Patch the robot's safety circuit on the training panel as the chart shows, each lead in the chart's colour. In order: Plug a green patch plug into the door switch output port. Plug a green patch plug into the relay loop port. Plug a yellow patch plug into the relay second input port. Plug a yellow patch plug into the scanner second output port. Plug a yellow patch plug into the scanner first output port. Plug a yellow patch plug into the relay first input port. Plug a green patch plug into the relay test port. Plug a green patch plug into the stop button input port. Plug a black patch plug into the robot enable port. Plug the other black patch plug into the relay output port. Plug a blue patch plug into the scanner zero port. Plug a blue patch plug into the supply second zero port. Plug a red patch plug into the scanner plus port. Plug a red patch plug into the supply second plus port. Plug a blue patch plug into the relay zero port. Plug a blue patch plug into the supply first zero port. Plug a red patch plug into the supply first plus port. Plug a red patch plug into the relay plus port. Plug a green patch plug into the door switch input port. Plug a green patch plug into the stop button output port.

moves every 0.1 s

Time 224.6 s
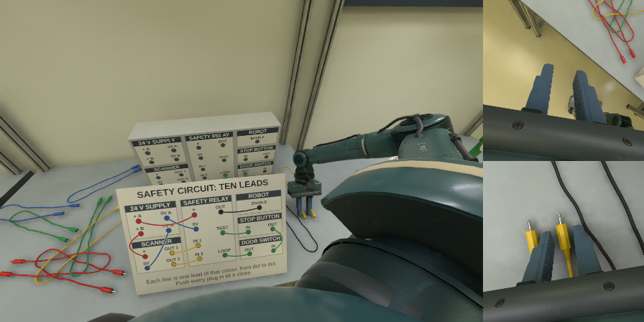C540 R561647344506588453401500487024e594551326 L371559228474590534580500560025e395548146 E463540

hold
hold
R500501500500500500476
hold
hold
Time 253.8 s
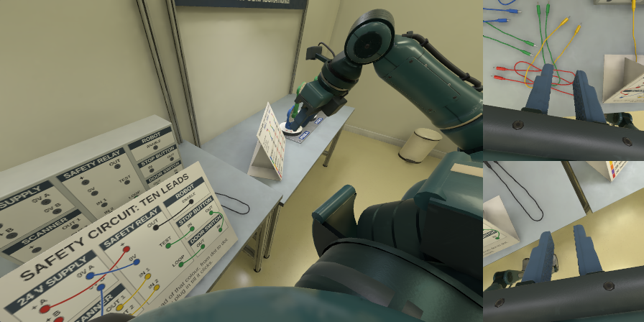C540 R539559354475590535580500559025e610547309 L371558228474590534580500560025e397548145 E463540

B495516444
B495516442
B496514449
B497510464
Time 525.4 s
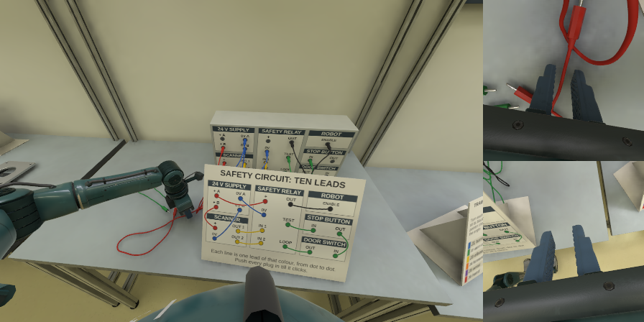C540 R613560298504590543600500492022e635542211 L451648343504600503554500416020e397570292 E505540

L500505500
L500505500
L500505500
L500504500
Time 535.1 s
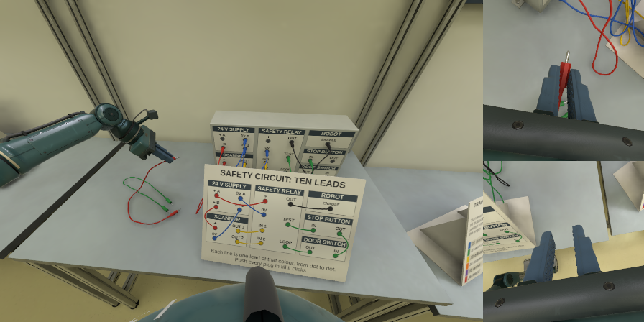C540 R613560298504590543600500492022e635542211 L441600370553583520537499407011e386554287 E505540

L526457541502485497500
L520463534501483498500
L513471524500479500500e510485511
L510483512500474501500e501484503
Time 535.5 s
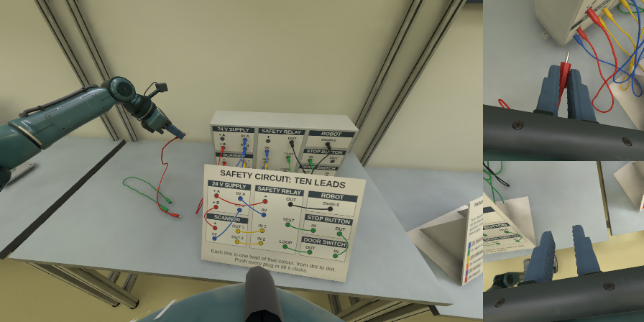C540 R613560298504590543600500492022e635542211 L449585384546582535562499421011e393549296 E505540

L512493504498471502500
L524501500497469503500
L539505499496468503500
L551508499496468502500
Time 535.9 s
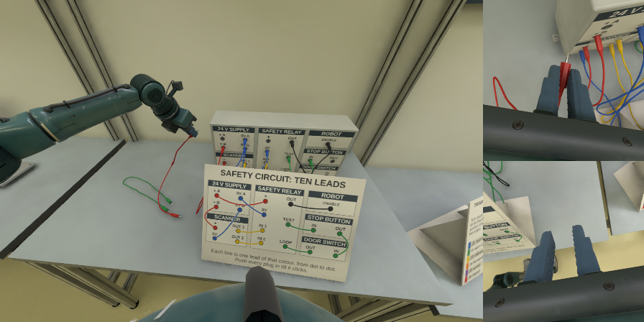C540 R613560298504590543600500492022e635542211 L461586384523585547590500456011e398544300 E505540

L554510500496469501500
L547514502497474500500
L535518504498481500500
L520521505499489500500
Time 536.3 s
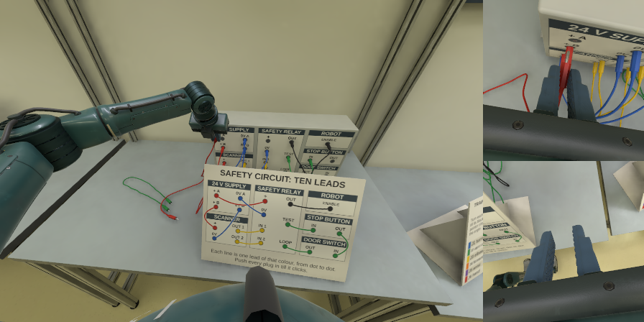C540 R613560298504590543600500492022e635542211 L480593385505587548599500489011e417544311 E505540

L509521505500495500500e514505505
L503516504
L501510503
hold
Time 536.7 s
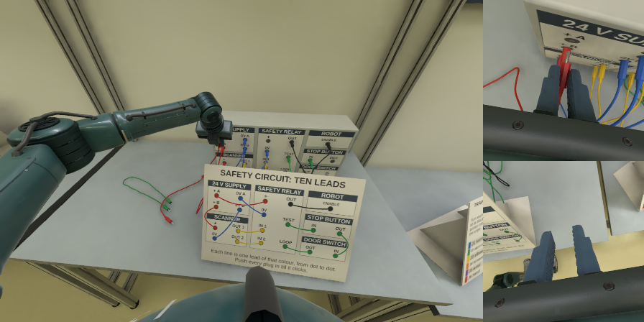C540 R613560298504590543600500492022e635542211 L481599387504587549600500491011e421546312 E505540

hold
hold
hold
hold
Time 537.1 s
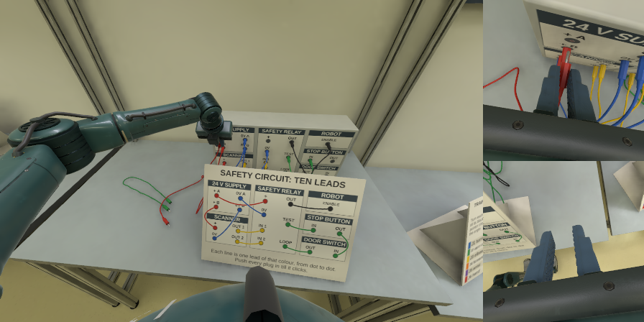C540 R613560298504590543600500492022e635542211 L481599386504587549600500491011e421546312 E505540

hold
L501500502
L502500504
L502500505
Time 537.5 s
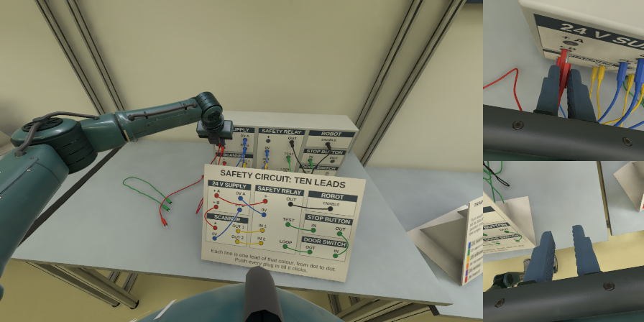C540 R613560298504590543600500492022e635542211 L481599388504587548600500491011e422547312 E505540

L501500506
L501500506
L501500506
L501500506
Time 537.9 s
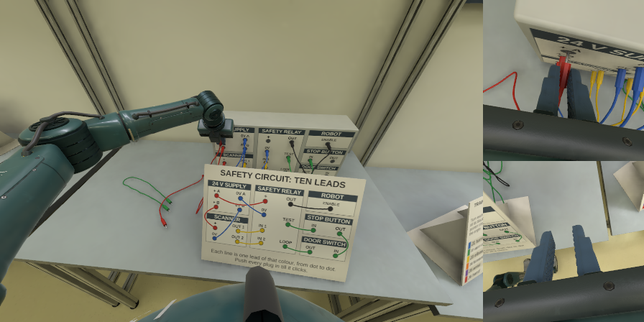C540 R613560298504590543600500492022e635542211 L482599390504588548600500491011e424547313 E505540

L500500506
L500500507
L501499508
L501499508
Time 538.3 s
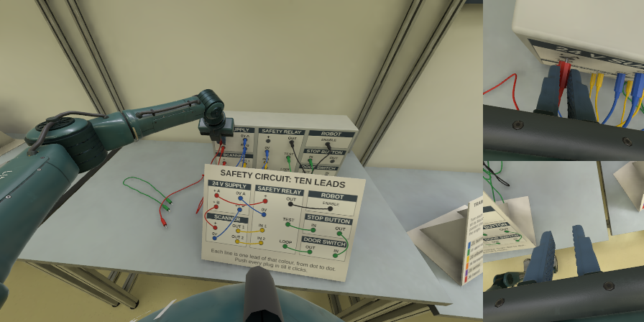C540 R613560298504590543600500492022e635542211 L482599392504588547600500491011e426547314 E505540

L501499509
L500499510
L500499511
L501499511
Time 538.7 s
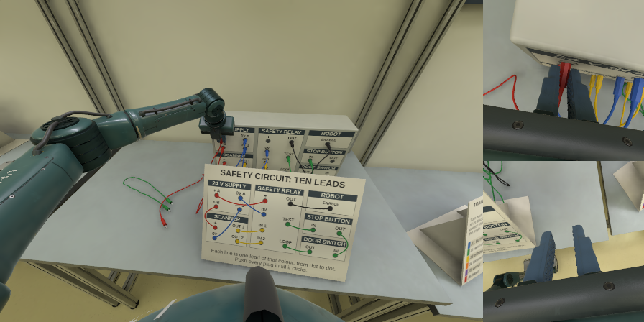C540 R613560298504590543600500492022e635542211 L482599393504588547600500491011e428547314 E505540

L501499511
hold
L500499511
L500501503501500500500
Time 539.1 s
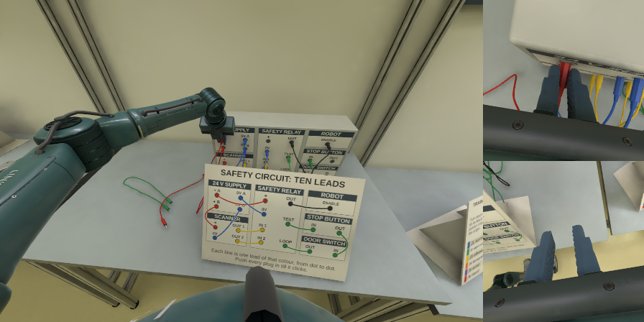C540 R613560298504590543600500492022e635542212 L482599394503589546600501491011e429547315 E505540

hold
hold
hold
hold
hold
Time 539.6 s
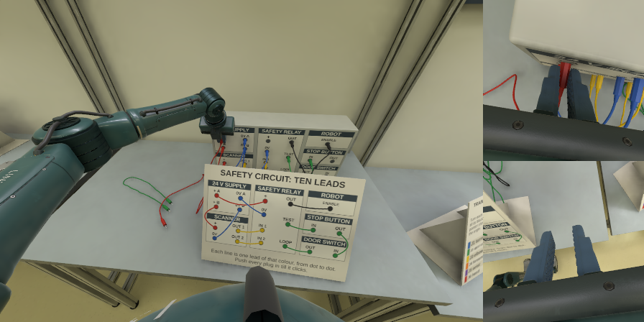C540 R613560298504590543600500492022e635542211 L482599393503589546600501491011e428547314 E505540

L500499502502500499500
L499499500502500499511
hold
L500499499
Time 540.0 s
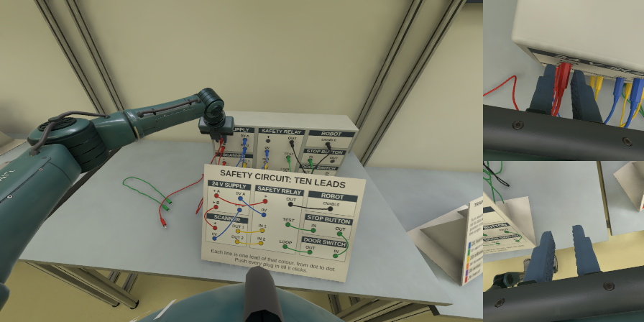C540 R613560298504590543600500492022e635542211 L482599393504588548600500492022e427547313 E505540

hold
hold
hold
L500496498
L499491495
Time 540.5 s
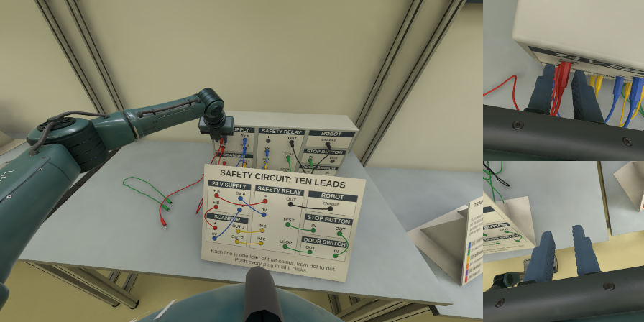C540 R613560298504590543600500492022e635542211 L482598392504588548600500491022e426547313 E505540

L498483491500501500500
L495478487500503500503
L489478481499509500500
L481483476498515501500
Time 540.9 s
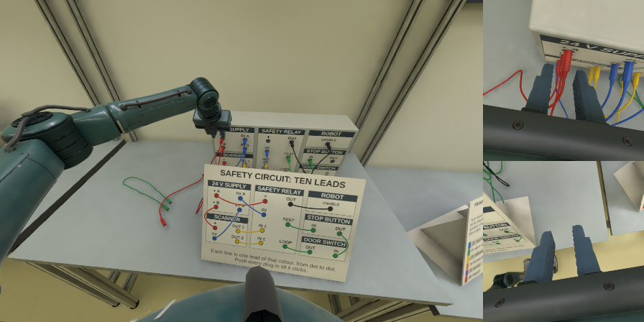C540 R613560298504590543600500492022e635542211 L479590387507588547599500485025e419544311 E505540

L472494471498522502500
L466502469497528502500e452502475
L464509468497532502500e453503471
L465512469497533502500
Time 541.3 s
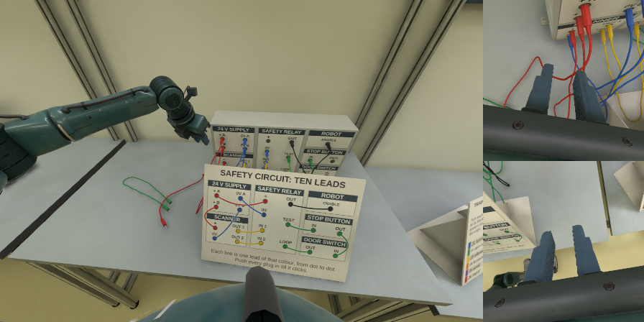C540 R613560298504590543600500492022e635542211 L466588374522589539586502449025e400544301 E505540

L469516472499533501500
L473518477500533500500
L477522481501533499500
L481523484501533498500
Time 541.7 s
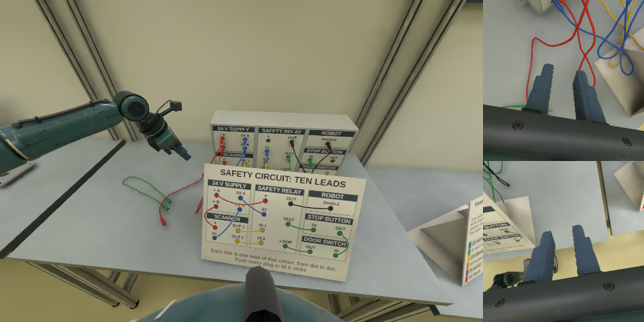C540 R613559298504590543600500492022e635542211 L455596364537589525552502415025e388548291 E505540

L482524485501532497500
L482524485501532497500
L481523484501533497500e498509495
L481524483501534497500e501506499
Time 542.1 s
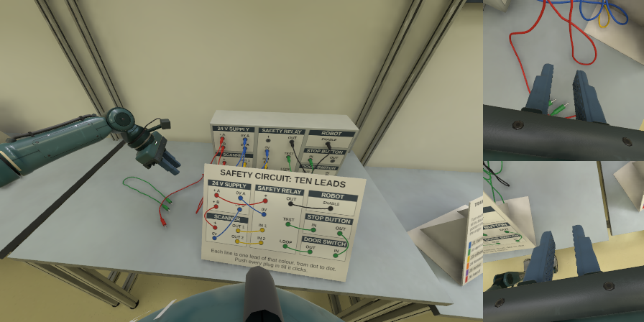C540 R613560298504590543600500492022e635542211 L447606357549587505507502400025e386553287 E505540

L480524483500533497500e504508502
L479524482500533497500
L478523482499533497500
L477524481499533498500
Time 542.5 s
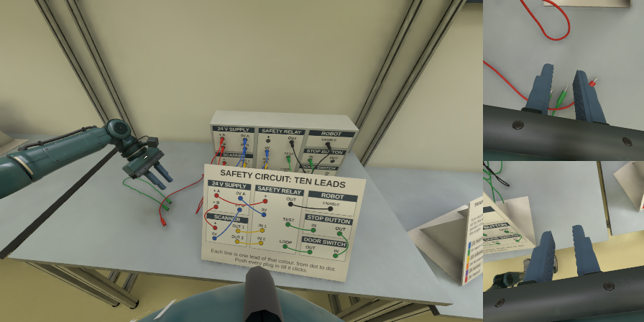C540 R613560298504590543600500492022e635542211 L437616349550584480460502408025e388558289 E505540

L478525483499531498500
L480526485498527499500
L484526489498521499500
L489525492499515500500
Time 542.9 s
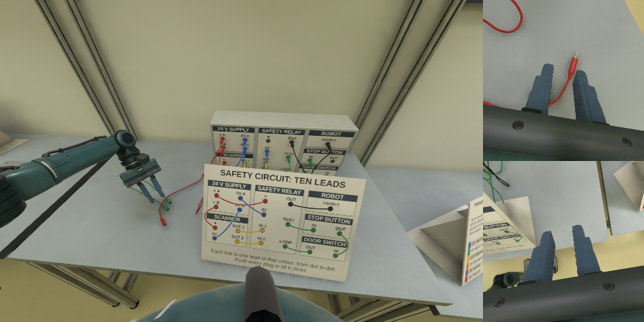C540 R613560298504590543600500492022e635542211 L429627342541582460428502431025e394562293 E505540

L494520496500508500500
L498513499
L499507500
L500502501
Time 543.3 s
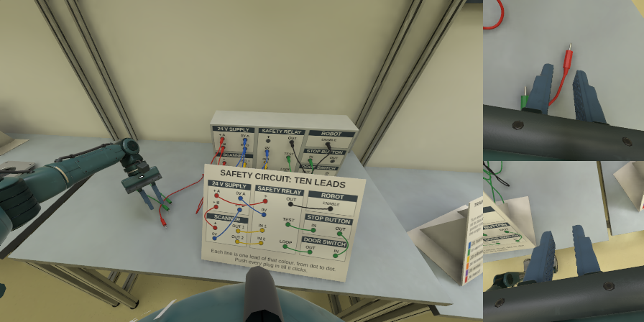C540 R613560298504590543600500492022e635542211 L427633341538582457423502436025e396565294 E505540

hold
hold
L502505497
L504511493500500501500e498501498
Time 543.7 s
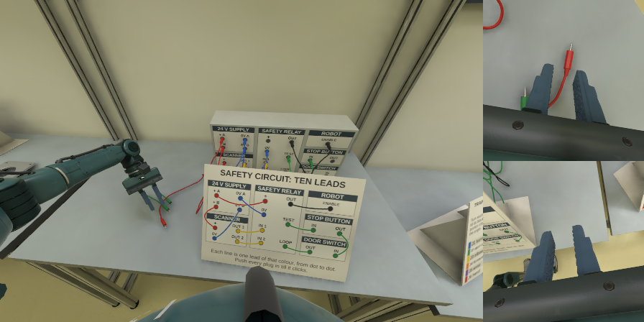C540 R613560298504590543600500492022e635542211 L428635340538582457423502436025e396565294 E505540

L506519488499499501500e498504497
L507524486498499501500
L506524487
L504519491
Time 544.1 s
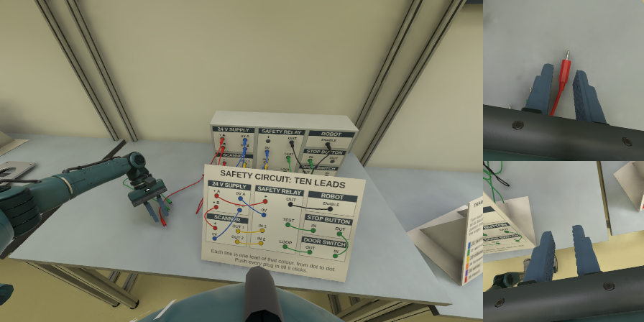C540 R613560298504590543600500492022e635542211 L430644335537582455423500436025e396569293 E505540

L503514495
L502510496
hold
hold
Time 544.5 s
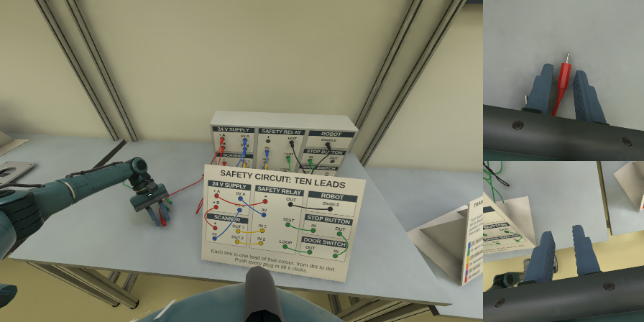C540 R613560298504590543600500492022e635542211 L431648334537582456423500436025e397571292 E505540

L500500500
L500500500500500500475
hold
hold
hold
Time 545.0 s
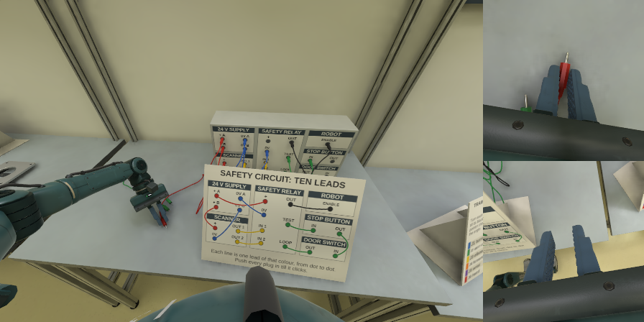C540 R613560298504590543600500492022e635542211 L431648334537582456423500436011e397571292 E505540

hold
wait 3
L500496500
L500490500
L503480503500498500500
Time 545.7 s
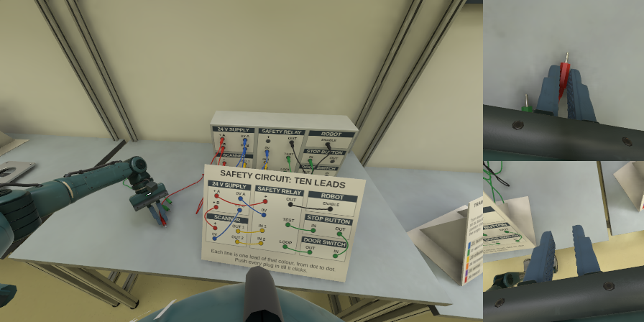C540 R613560298504590543600500492022e635542211 L431646334537582456423500436011e396570292 E505540

L509472506500494500500
L518463512499488499500
L527457519498481498500e495485502
L534454526498475498500e497484504
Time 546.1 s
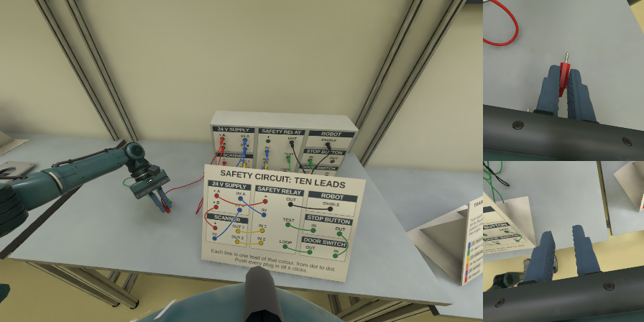C540 R613560298504590543600500492022e635542211 L438631339545581462436500423011e393564291 E505540

L540454530499472497500e499486504
L543453532499470497500
L542453533499469497500
L541454533500469497500
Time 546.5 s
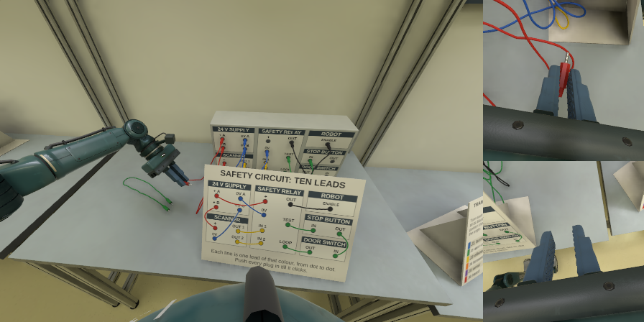C540 R613560298504590543600500492022e635542211 L456611353560579484474500403011e393559294 E505540

L541454534500469496500
L540453534500469496500e508484511
L540453534500469497500e511479513
L539454533501469497500e515476516
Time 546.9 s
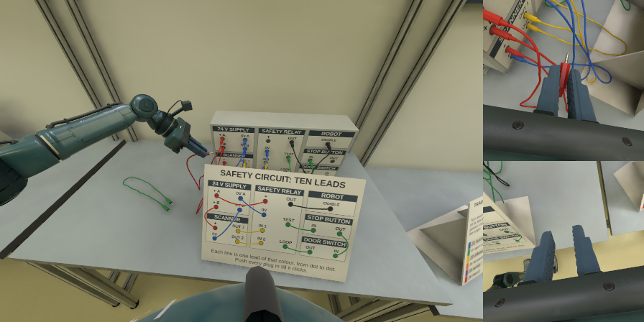C540 R613560298504590543600500492022e635542211 L473591368564576513519500402011e397552298 E505540

L539455532501469497500
L539460529501469499500
L540466525500468501500
L542475519498467502500
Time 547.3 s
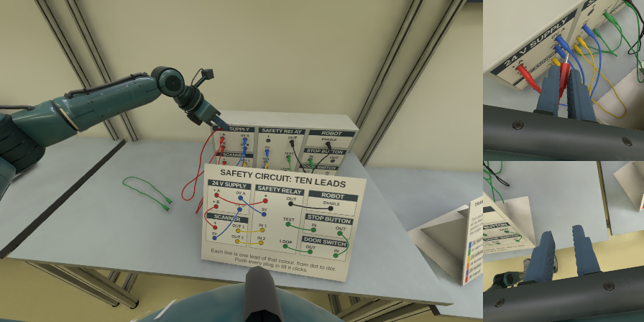C540 R613559298504590543600500492022e635542211 L490573380552575540561501420011e408540306 E505540

L543483514496467503500
L544489510495467504500
L544494507494468504500
L542505503495471502500
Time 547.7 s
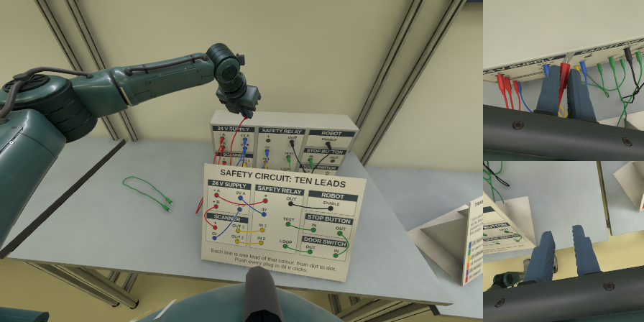C540 R613559298504590543600500492022e635542211 L509568385525581553590500457011e433529314 E505540

L538517499497475501500e559497503
L531532494499480500500e546506501
L525542492501485500500e535515500
L517546493501490499500e522520500
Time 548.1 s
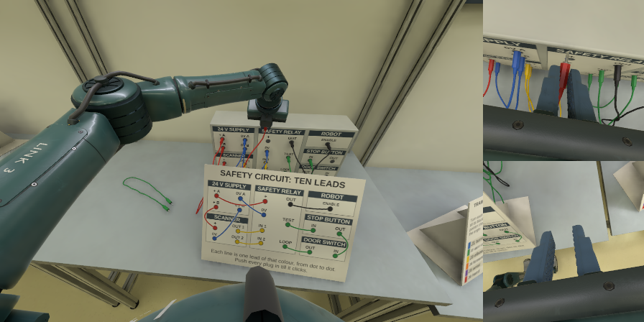C540 R613560298504590543600500492022e635542211 L523581383507582556599501486011e454532315 E505540

L511542496501494499500
L505535499
L502527501
L501518501
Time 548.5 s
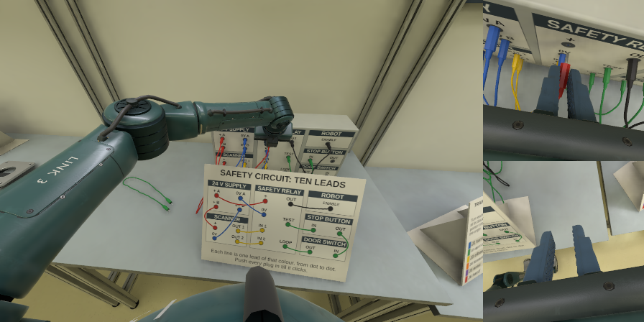C540 R613560298504590543600500492022e635542211 L526596382505582557600500492011e459540315 E505540

L501510501
L500505500
hold
hold
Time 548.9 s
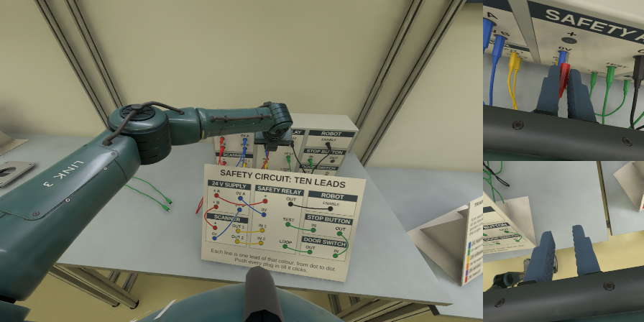C540 R613560298504590543600500492022e635542211 L527599382505582557600500491011e459542315 E505540

hold
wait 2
L500499501
L500498503
L500498505
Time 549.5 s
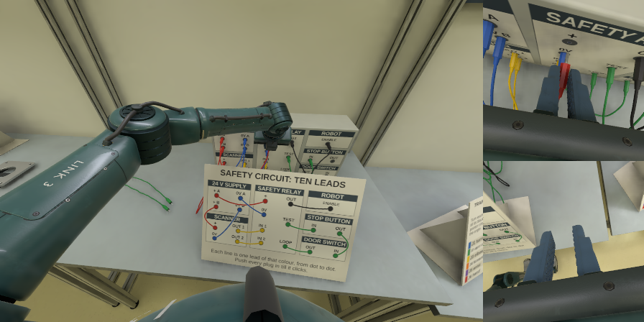C540 R613560298504590543600500492022e635542211 L527598383505582557600500492011e459542315 E505540

L500499506
L500500506
L501500506
L501500506
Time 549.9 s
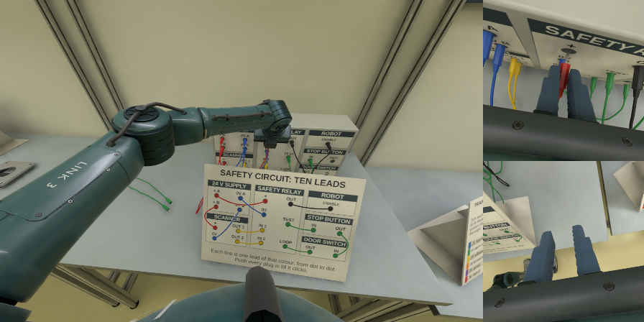C540 R613560298504590543600500492022e635542211 L527598386505582557600500492011e461542314 E505540

L501500505
L500499506
L501499507
L501499508
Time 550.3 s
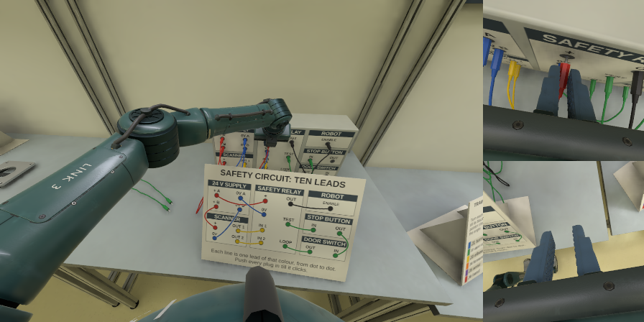C540 R613560298504590543600500492022e635542211 L527598388505582557600500491011e463543314 E505540

L501499508
L500498509
L500498510
L500498512
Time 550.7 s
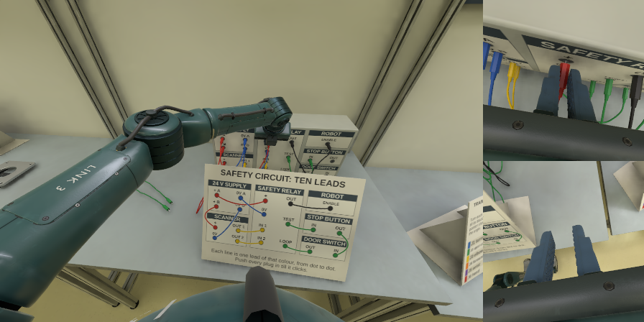C540 R613560298504590543600500492022e635542211 L527598389504583556600500492011e465544314 E505540

L501498512
L500498511
hold
L500498511
hold
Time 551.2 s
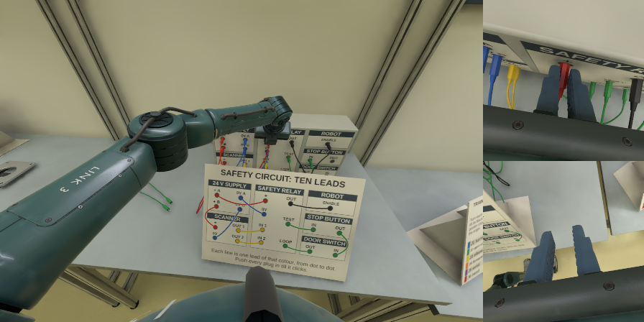C540 R613559298504590543600500492022e635542212 L527598390504583555600501492011e467544314 E505540

L501502502500500500500
hold
hold
hold
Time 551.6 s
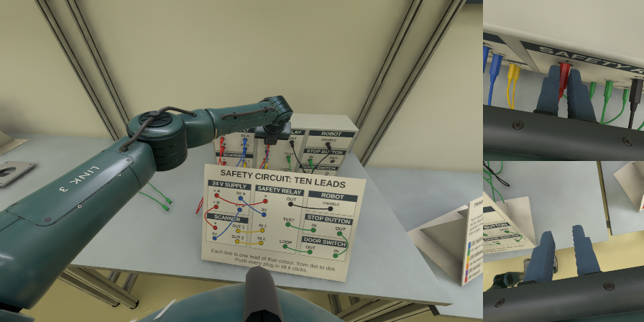C540 R613560298504590543600500492022e635542211 L527598389504584555600501492011e467544313 E505540

hold
hold
L500501501
L500501499500500500511
hold
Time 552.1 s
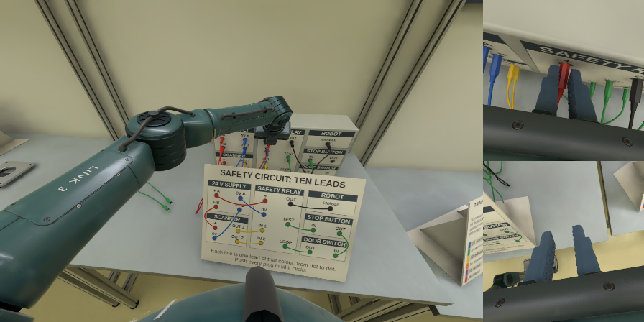C540 R613560298504590543600500492022e635542211 L527599389504583555600501492017e466544313 E505540

hold
hold
hold
hold
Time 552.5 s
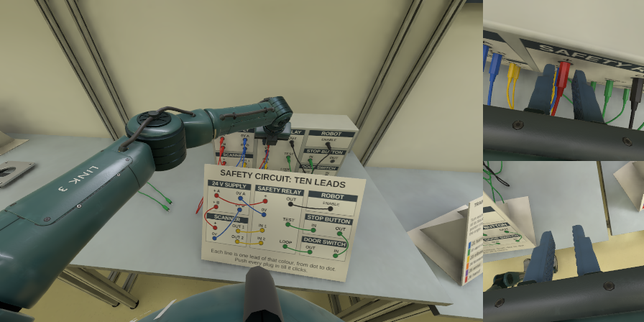C540 R613560298504590543600500492022e635542211 L527599389504584555600501492022e466544313 E505540

R504501496502497500500 L499496498
R509502490505494500500 L499490495
R515504481510490500500 L498481490
R520506476514487501500 L495473486499500500503
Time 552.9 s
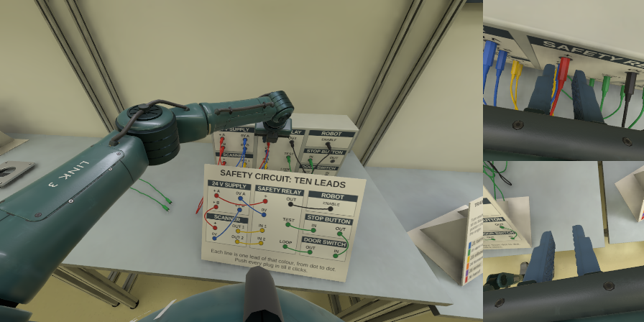C540 R618561292499585552600500503022e631544199 L526593386504584555600501492022e463541314 E505540

R520507476515487501500 L488465481496498500500
R516507481513490501500e474522462 L481462477493497500500e475474502
R509504489507494501500 L470464475492497501500e466474501
L460469473492497501500e458478500
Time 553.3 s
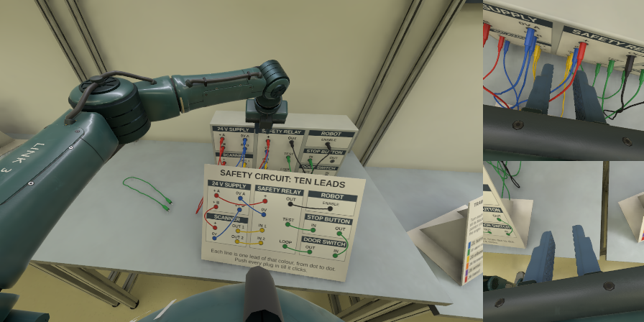C540 R623564286490576564599500515022e621552183 L517577376501588548600501495025e452531315 E505540

R500500500500500500500 L452477471494497500500e447484497
L446485470496499500500e441490494
L444489469497500500500e438494489
L443492468498501500500e440496484
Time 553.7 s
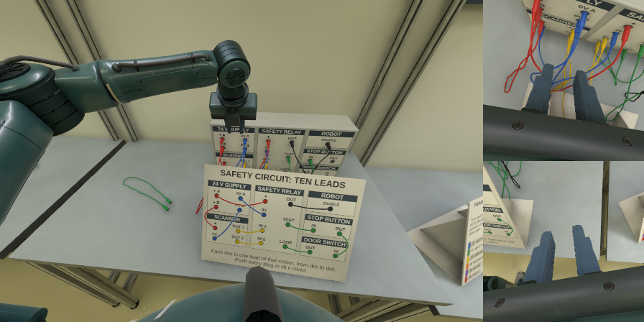C540 R623564286490576564599500515022e621552182 L494570363501590544600500496025e427526312 E505540

L443494468e440498478
L442494468498501500500
L442493469498501500500
L443493469
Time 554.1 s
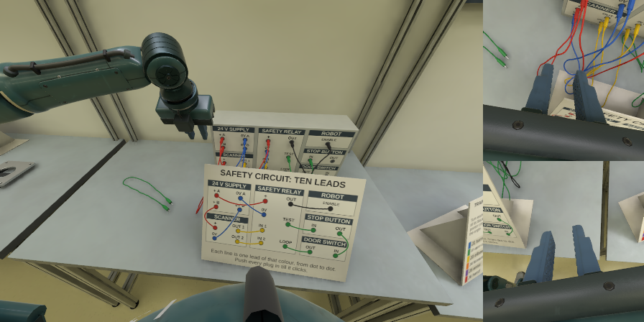C540 R623563286490576564599500515022e621552182 L470567350503590543600500495025e402527301 E505540

L443493468499501501500
L443494468499502501500
L442494468498502500500
L442494468
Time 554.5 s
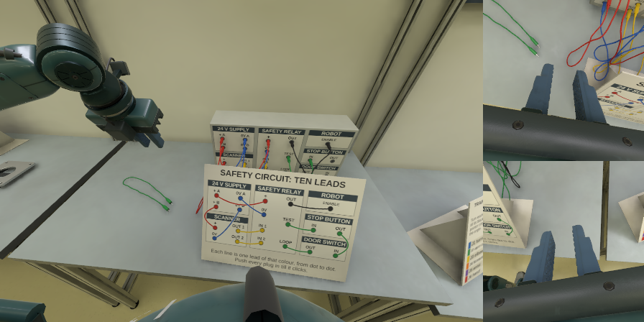C540 R623564286490576564599500515022e621552182 L445564336503591542600500492025e382531281 E505540

L443493469499501500500
L443493469499501500500
L442493469499501500500
L443494471
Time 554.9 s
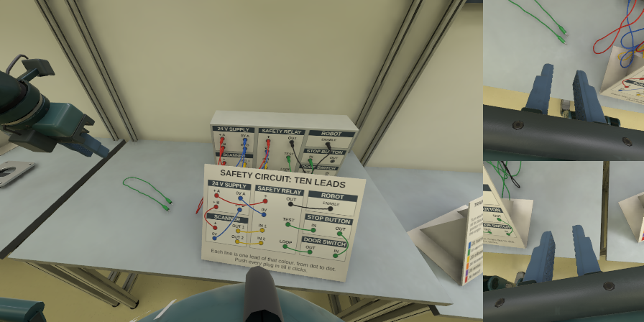C540 R623563286490576564599500515022e621552182 L421560323504591542600499491025e370538255 E505540

L448496475
L455498481500500500500e498518457
L468500488501500500500e500514471
L480501494e500510483
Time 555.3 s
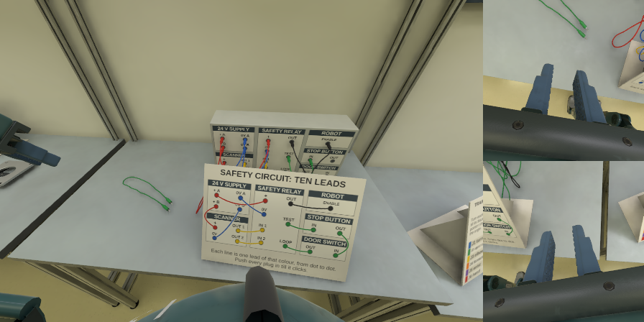C540 R623563286490576564599500515022e621552183 L405559316505590543600499491025e368545237 E505540

L490501498
L496501500500499500500
hold
hold
B500501501
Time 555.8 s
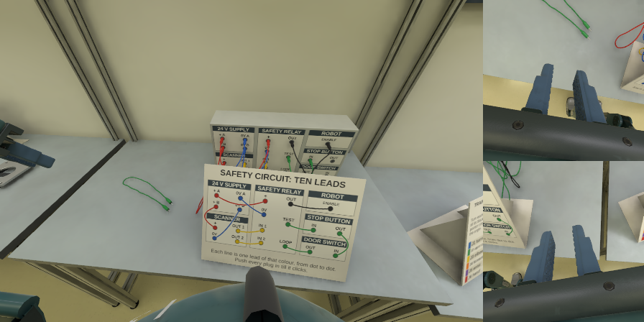C540 R623563286490576564599500515022e621552182 L403560316504590543600499492025e368546235 E505540

B500505511
L500500500 B501511528
B502518545
B503523555
